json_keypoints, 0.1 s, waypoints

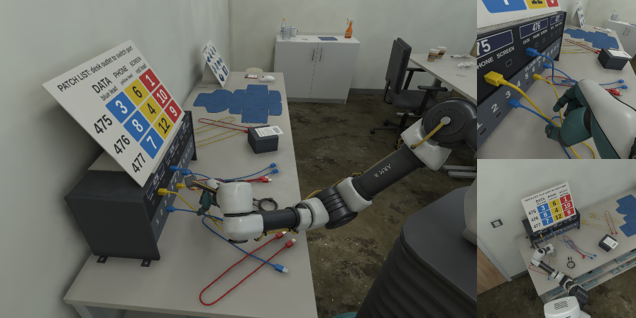R 475 -515 114, 38 -31 -87, -51 -86 8, 14, tips 15 27 124, 15 67 125, 6 44 74, -10 40 66, -21 39 59. Base. Camera 647 26 683, -39 -71 -58, -87 48 0
{"arm": {"points": [429.7, -477.6, 218.4, 484.1, -500.6, 112.6, 466.7, -529.5, 115.4], "thumb": [15.2, 26.7, 124.4], "index": [15.3, 67.3, 125.4], "middle": [6.4, 43.9, 74.1], "ring": [-9.9, 40.1, 65.7], "little": [-21.1, 38.9, 59.4]}, "base": [0.0, 0.0, 0.000]}

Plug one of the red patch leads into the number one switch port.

{"arm": {"points": [433.2, -474.7, 218.2, 479.2, -494.4, 107.9, 463.1, -524.2, 111.7], "thumb": [15.2, 26.8, 124.4], "index": [15.3, 67.2, 125.4], "middle": [6.3, 44.0, 73.6], "ring": [-10.0, 41.0, 64.8], "little": [-20.9, 38.4, 58.5]}, "base": [-0.3, 0.0, -0.001]}
